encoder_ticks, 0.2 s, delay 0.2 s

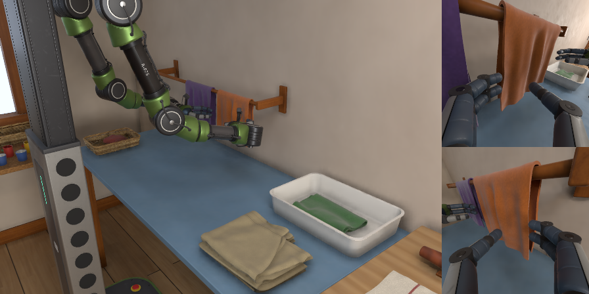R joints 12 12 64 83 -95 -10, 621 -111 269, 71 69 -14, 70 -72 0, 44, tips 0 -31 146, 12 30 147, -12 30 147. L joints 15 14 58 82 -97 -14, 620 130 252, 71 -69 -13, -69 -72 1, 44, tips 0 31 145, 12 -30 146, -12 -30 147. Torso joints 835. Base. Camera -387 -1349 811, 54 75 -38, 80 -60 -3
2190,2185,2778,2988,966,1939,44,0,-31,146,12,30,147,-12,30,147,2218,2207,2711,2980,946,1891,44,0,31,145,12,-30,146,-12,-30,147,835,0,0,2048

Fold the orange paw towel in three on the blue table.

2160,2250,2689,2993,999,1919,44,0,-31,146,12,30,147,-12,30,147,2190,2277,2610,2980,973,1861,44,0,31,145,12,-30,146,-12,-30,147,835,0,0,2048
